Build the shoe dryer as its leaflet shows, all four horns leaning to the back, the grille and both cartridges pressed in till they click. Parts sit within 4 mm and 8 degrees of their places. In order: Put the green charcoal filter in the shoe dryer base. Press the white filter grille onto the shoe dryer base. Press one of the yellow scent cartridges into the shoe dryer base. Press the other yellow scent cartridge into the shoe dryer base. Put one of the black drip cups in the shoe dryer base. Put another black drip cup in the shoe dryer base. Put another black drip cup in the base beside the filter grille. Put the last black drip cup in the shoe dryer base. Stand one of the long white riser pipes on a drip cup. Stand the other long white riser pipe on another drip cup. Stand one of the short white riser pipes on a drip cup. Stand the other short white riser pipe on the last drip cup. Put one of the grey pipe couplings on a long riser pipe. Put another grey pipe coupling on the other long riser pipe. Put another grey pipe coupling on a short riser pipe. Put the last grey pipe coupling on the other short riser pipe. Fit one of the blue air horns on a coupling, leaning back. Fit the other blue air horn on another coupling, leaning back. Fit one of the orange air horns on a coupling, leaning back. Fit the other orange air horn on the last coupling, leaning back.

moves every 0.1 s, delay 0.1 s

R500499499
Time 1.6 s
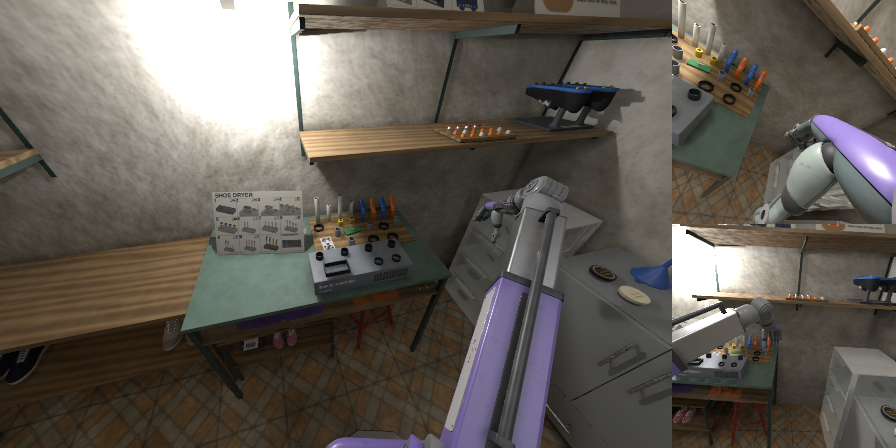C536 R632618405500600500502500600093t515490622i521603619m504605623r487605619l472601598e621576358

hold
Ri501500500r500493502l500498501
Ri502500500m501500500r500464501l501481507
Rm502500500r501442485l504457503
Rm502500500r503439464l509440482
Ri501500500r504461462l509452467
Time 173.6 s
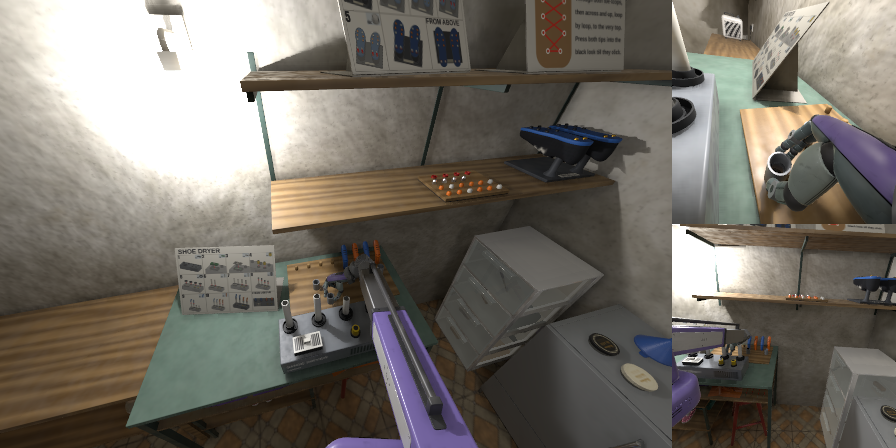C537 R493714407480591463412499547031t515522622i524569623m507567623r492531578l482532570e531663392

R501492500
R500490500t501505500i499499500m500499500r500500499
R500488499t501511498i499498499m500497499r500499497l501500498
R501487499t502515497i499495499m500495499r500499496l501499496
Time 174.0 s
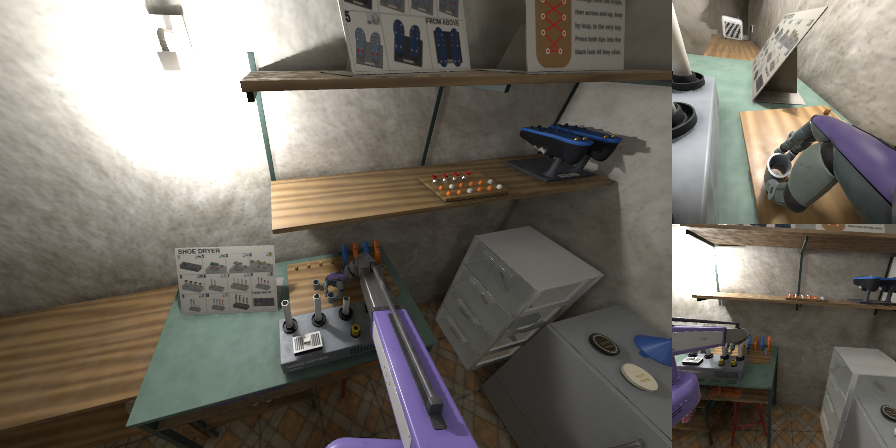C537 R493712408480591463412499547030t515521622i524565623m506567622r492531578l482532570e531660392

R501489499i499493498m500495498r500499496l502499496
Ri499491498m500493498r500499496l502499496
Rt501508498i499493499m500495499r500499496l502500496
Ri499494499r500499496l501499496
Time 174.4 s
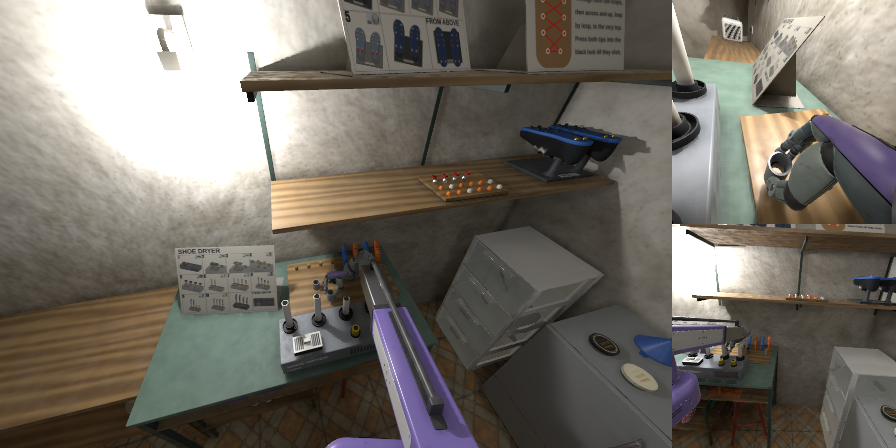C537 R493708407480591463412499547027t515524622i524566623m506566622r492530574l483531565e531657391

Rm500496499r500499496l501499496
R498494497t501510498r500499496l500500497
R494486492501501499500i499495499r500499496
R488475486r500499496l500500498
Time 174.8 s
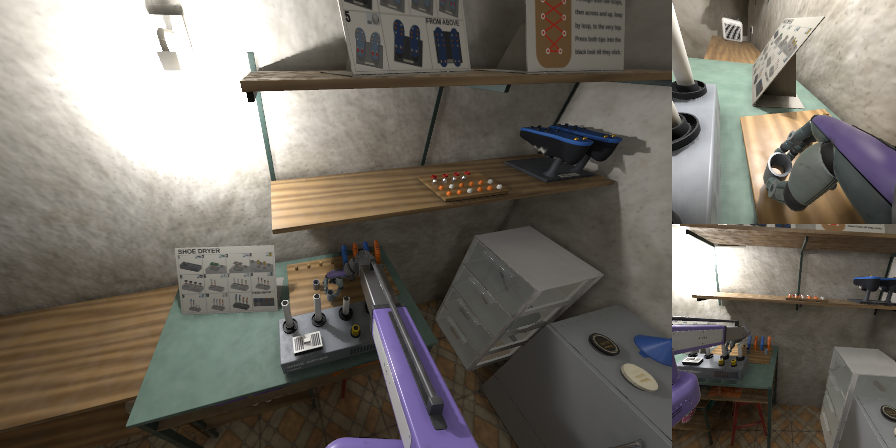C537 R492707407480591463412499547028t515523622i524565623m506566623r492529570l484530560e531657391

R483465481501502499500
R479459478502502500500
R479457476502502500500t501512497i499494499r500500497l500501499
R478456476502501499500t501513496m500495498
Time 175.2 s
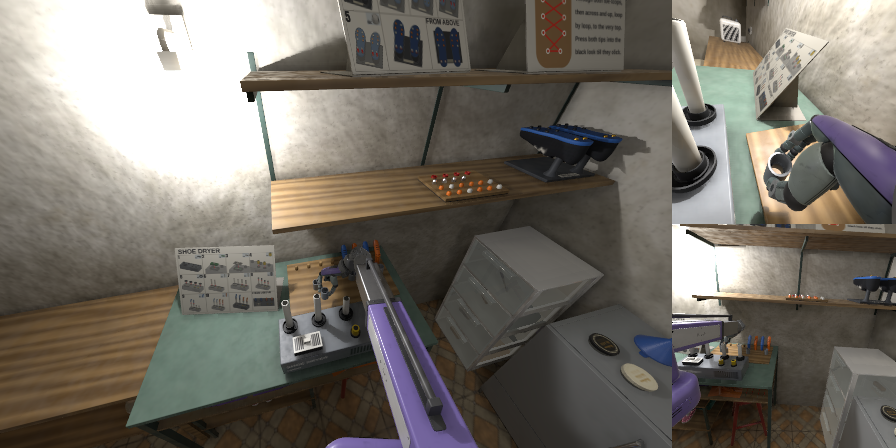C537 R486694401480592466413500550027t515523622i524565623m506566623r492528567l483530558e525645382

R478456476501501499500t501514496i499493498
R478456475501501500500r500501498
R478457474501501500500t501513497m499494498
R478458474501501500500r500501498
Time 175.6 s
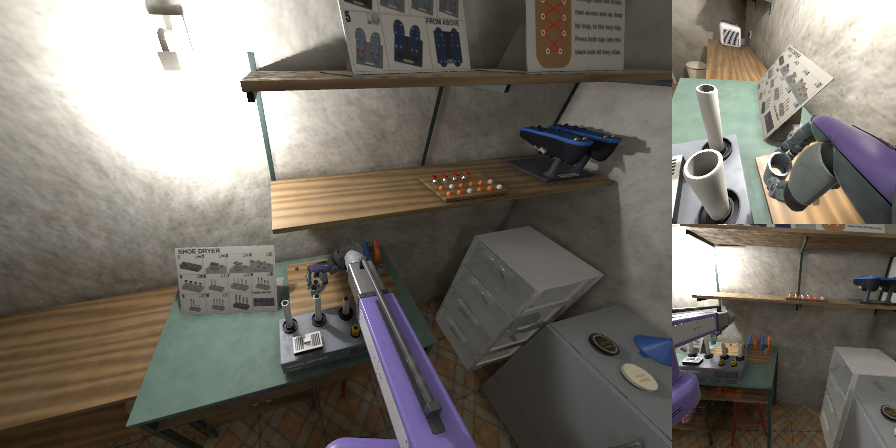C537 R480678389481593469415500552027t515524622i524566623m507566623r492528565l483531557e520631369

R479459473
R479462472
R479466472499498501500
R478475473498497501500
